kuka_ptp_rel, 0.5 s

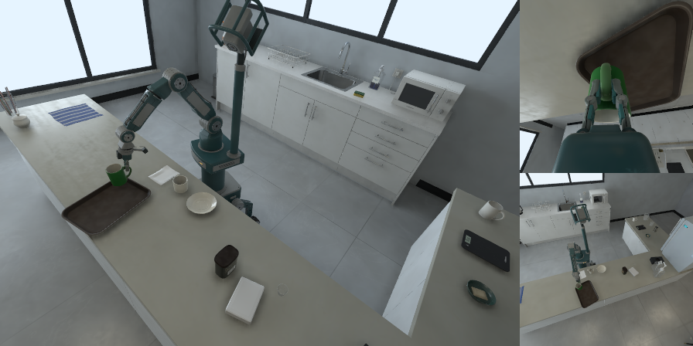R joints -6 30 104 0 37 7, 549 58 125, 16 2 -99, 1 100 2, 13. Base. Camera 705 1261 1052, -52 -57 -64, -80 59 12

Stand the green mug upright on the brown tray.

PTP_REL {A1 0.08, A2 3.99, A3 1.78, A4 1.25, A5 -8.23, A6 -7.79}
GRIP(0.4)
